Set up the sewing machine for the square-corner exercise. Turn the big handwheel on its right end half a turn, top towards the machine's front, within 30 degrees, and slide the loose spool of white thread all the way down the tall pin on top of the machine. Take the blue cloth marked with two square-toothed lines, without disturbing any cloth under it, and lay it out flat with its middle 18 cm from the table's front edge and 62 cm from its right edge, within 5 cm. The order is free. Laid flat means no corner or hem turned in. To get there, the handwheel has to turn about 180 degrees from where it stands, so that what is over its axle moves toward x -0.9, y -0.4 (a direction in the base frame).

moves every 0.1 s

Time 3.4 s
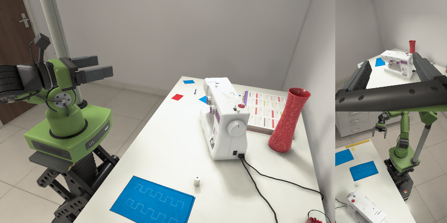C534 R456561396580507559559498419094e349560380

R500499501
hold
R501498500499501500500
R502496500497502500500
R504494501496503500500
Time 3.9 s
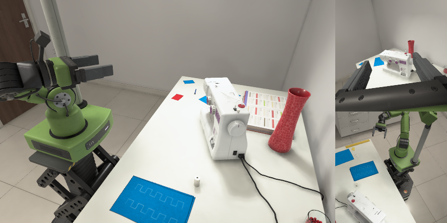C534 R457560396582508557558496418094e349558381

R507493501494505500500
R509491501493506501500
R511490502491507501500
R513490503489508501500
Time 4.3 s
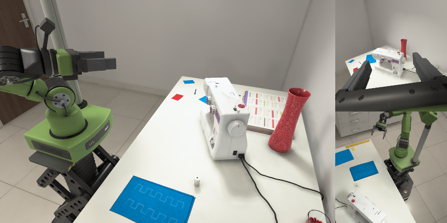C534 R461556396586516548550486414094e350551387

R516490503488509501500
R519490504487509501500
R523492504486509502500e519470532
R527494505486509503500e525469534
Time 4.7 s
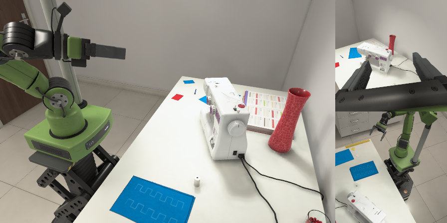C534 R470553398591526532539470413094e356539399

R531498506485508503500e529471533
R535504506485508504500e535473533
R538510505485507504500e541475532
R541516503485506505500e546478529
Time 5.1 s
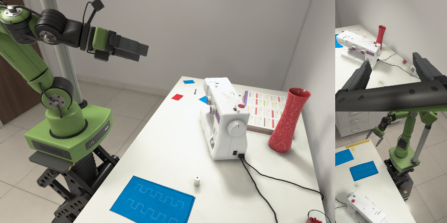C534 R486556401592537514532452418094e371527414

R543524502486506506500e551482525
R544533500487505507500e556487520
R544542498489503507500e560493514
R542549496491502507500
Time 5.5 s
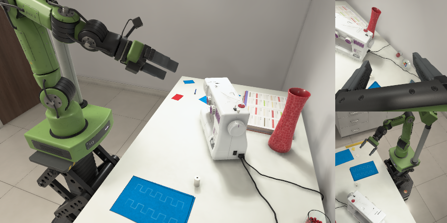C534 R505572401588548501533442426094e395521423

R539557494494502508500
R534563493496502508500e563510494
R529569491498502507500e560516484
R523572490501502507500e557522477
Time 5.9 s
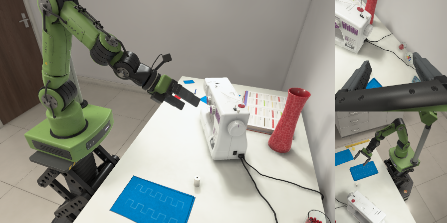C534 R520601398581558496538442428094e423525421

R517574493504501506500e554527473
R511574494506502505500e548532468
R506571496507503503500e541536464
R502567498509504502500e535539461
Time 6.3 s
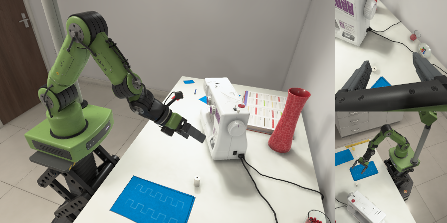C534 R525633396577564499539452422094e444539408

R499562499511505501500e528542460
R497556501512506500500e521544459
R495551502512507499500e514545460
R494543503512508498500e508544462
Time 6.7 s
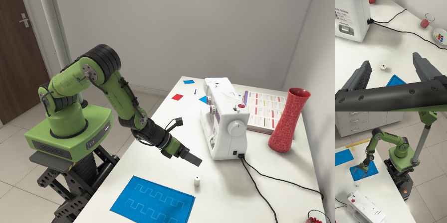C534 R525657396577564503531467411094e454558390

R494538503512509498500e503545464
R496531502512510497500e498543467
R496526501511510497500e494542469
R496520501510510496500e492538473
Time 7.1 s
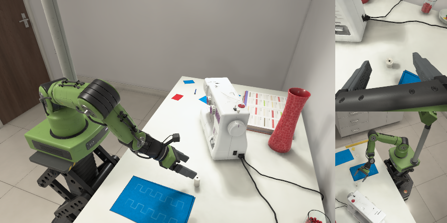C534 R523671397580560502516482403094e454577376

R496515500509510496500e492535479
R497513498509510497500e491533483
R498510497508509497500e490529485
R498507497506508497500e490525487
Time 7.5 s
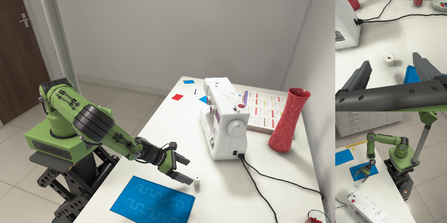C534 R522676396583556498501494400094e450590367

R498505498505507498500e491521490
R498503498504506498500e493517493
R498502498503504498500
R499501499502503499500
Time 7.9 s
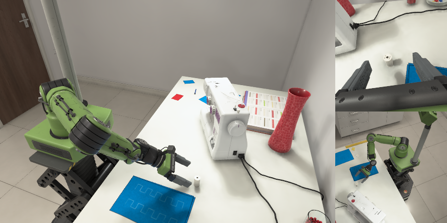C534 R522678395584555494493500400094e447598364

R499500499
hold
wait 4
R498498500
hold
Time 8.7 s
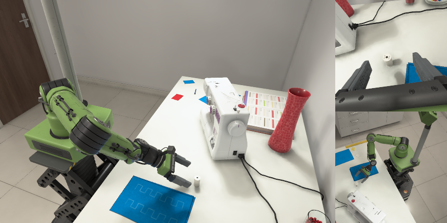C534 R522678395584555494492500400094e447598364

hold
R500499500500500500487
R504504502500499500500
R508510504500499500465
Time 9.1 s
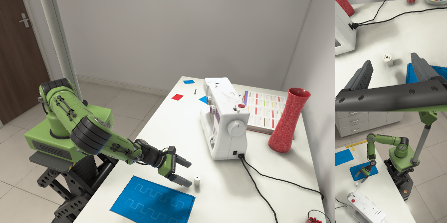C534 R523680395584555494493500400080e448598364

R513516505500499500500
R517520506500498500478
R519520505
R518517503
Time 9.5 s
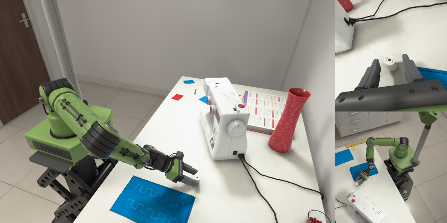C534 R531688398584555496495500400051e452606368

R514512501
R509508500
R504503500
hold
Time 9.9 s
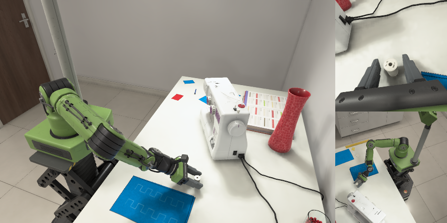C534 R535692398584555496495500400051e455610371

hold
R499498500500500499466
hold
hold
hold
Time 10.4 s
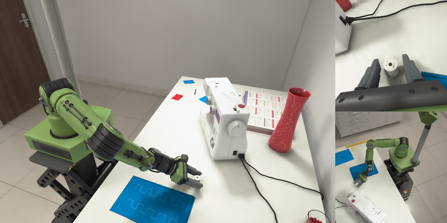C534 R535692398584554496495500400051e455611371

hold
hold
hold
hold
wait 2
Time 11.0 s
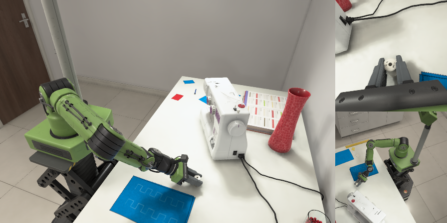C534 R535692398584554496495500400025e455611371

R499490501500499500490
R499479502
R499468503500499500500
R499459504500498500500
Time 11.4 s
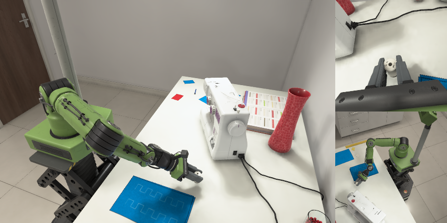C534 R535684399584554497496500400024e454604370

R499451505500497500500
R499445506500497500500
R499442506500498500500
R499442506500498501500
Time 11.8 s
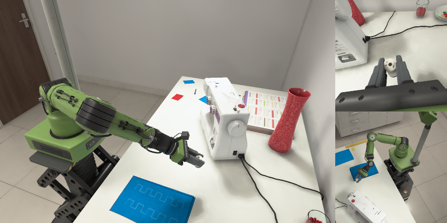C534 R535661401584554500500500400024e451583371

R500442508500497501500
R502443510500497500500
R505444514500497500500
R509445518500496500500e490463521
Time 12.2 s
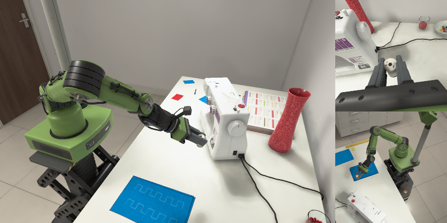C534 R536637405584555504505500400024e446560378

R514449524500496500500
R518453529500496500500
R522459534500495500500
R525464538500495499500
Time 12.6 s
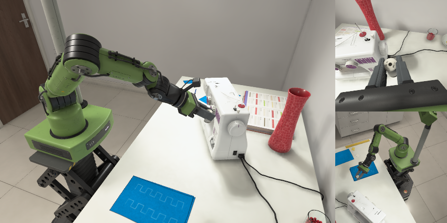C534 R543617418583555510511500401024e446550389

R527471539500496499500
R527478540500496500500
R525485537500496500500
R522490531500496499500
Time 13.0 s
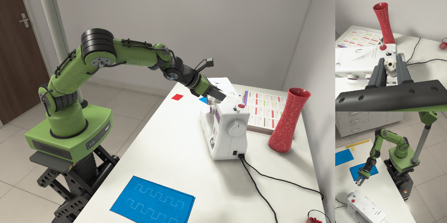C534 R555608435582555515518500402024e454550401

R516493522
R509495514
R503496506500499500500
hold
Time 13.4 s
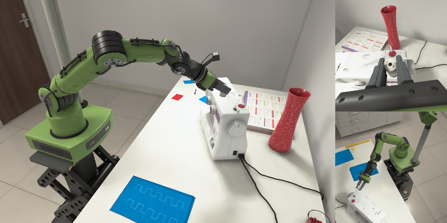C534 R561606442582555517520500402024e458553406

hold
R499499499
R501499500
R508498502
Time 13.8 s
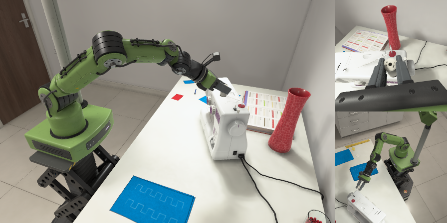C534 R561606442582555517520500402024e458553406

R516498503
R527499505
R535499506501500499500
R537498507
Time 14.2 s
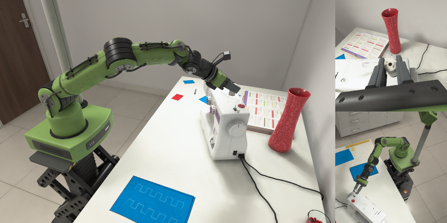C534 R572606444582555517521500402024e466561413

R533499506
R523502505
R513505503
R504503500
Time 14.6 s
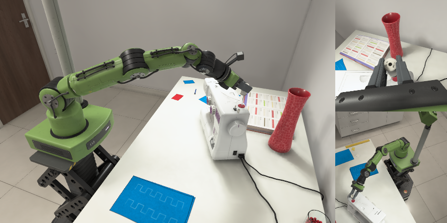C534 R584608447582555518521501402024e473572424

hold
R498498499
hold
hold
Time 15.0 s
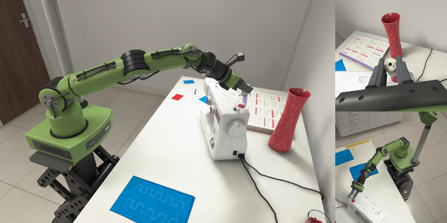C534 R584609447582554518521501402024e473572424

hold
R498500498
R498501498499501500500
R498502499
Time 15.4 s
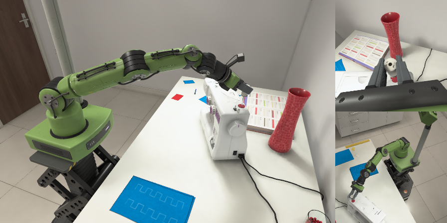C534 R584609447582555517520500402024e473572424

R498503500
R498504499
R498504498500500498500
R498504499499500497500
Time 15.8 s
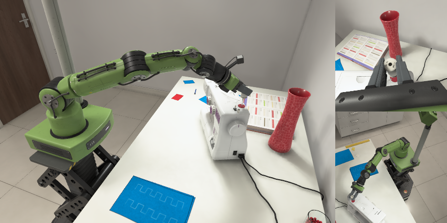C534 R584612447583554516520499402024e473573423

R498503499499500497500
R499503499499500497500
R499504499499500497500
R499504499498500497500
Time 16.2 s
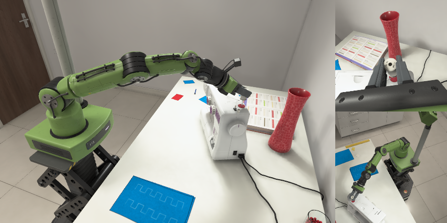C534 R584614447585551515520497402024e473573421

R499504499
R499504498500500499500
R499504498
R500505498501500501500
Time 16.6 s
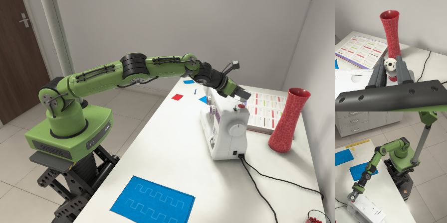C534 R584616447586549515520496402024e473574420

R500505498502500504500
R500505498502500505500
R500506499
R499505499500500501500
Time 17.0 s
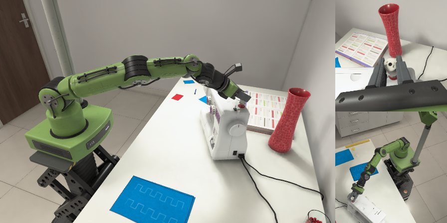C534 R584619447583554517520499402024e474576421

R499505498
R499505499
R499505499500501500500
R499504499
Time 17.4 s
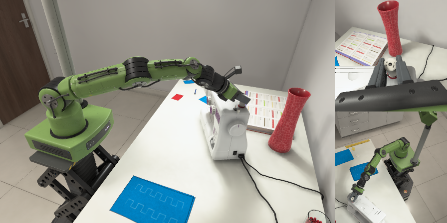C534 R584621447582554516520500402024e475577421

R499503499500500501500
R499501499
hold
hold
R499499499500500500500
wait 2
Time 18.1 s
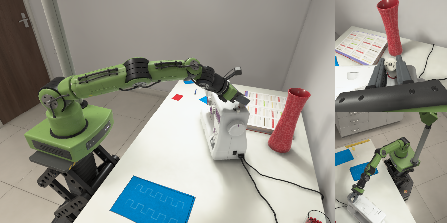C534 R584622447582555516520500402024e475578421

hold
R499499499500500500526
hold
hold
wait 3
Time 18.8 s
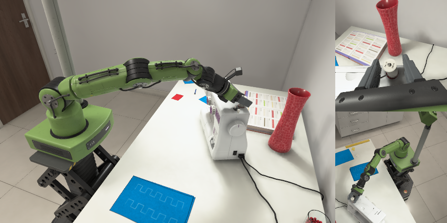C534 R585623447582555516520500402050e475578421

R497497500
R491492499
R484486496
R476477492499499499500
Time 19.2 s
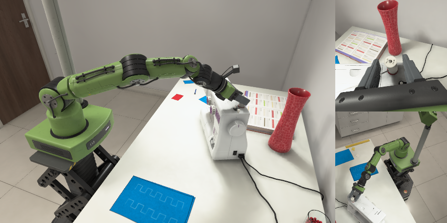C534 R580619446582555516520499402050e473574418

R470473488496496499510
R471481481490490499500
R478495474484485498518
R485506470481482497500
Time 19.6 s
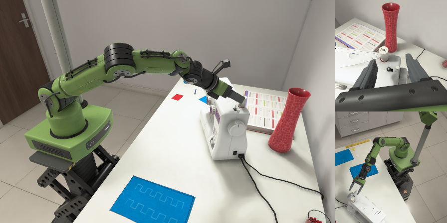C534 R570614437581555520535481408068e465562407

R488510471480481497512
R489510472480481497500
R488510471481481497509
R488511471481481497500
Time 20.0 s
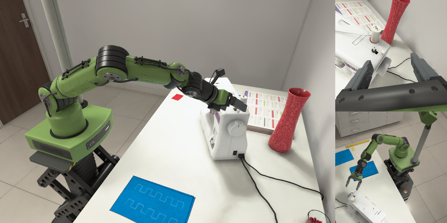C534 R566619424577558525557455431085e461561398

R489511471480481497506
R492513475480482497500
R494516481481482497503
R499523494481481497500
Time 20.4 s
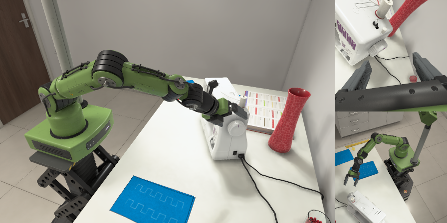C534 R563626415573563528569436465094e460563394

R505529506481481496500
R511534517482484497500
R515534522485487497500
R517529521490491498500
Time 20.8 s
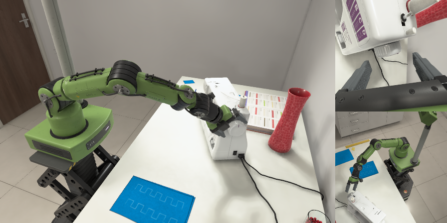C534 R569641422569567529570429498094e468573400

R516523516495495499500
R514516511
R511511507499500500500
R505505504
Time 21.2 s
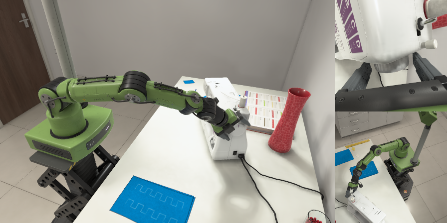C534 R575648427568568529570429503094e474584406

hold
R498498499
hold
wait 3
R499498499
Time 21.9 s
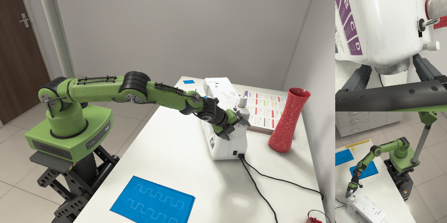C534 R575648427568567529570428503094e474584407

hold
hold
R498498499500500499469
hold
hold
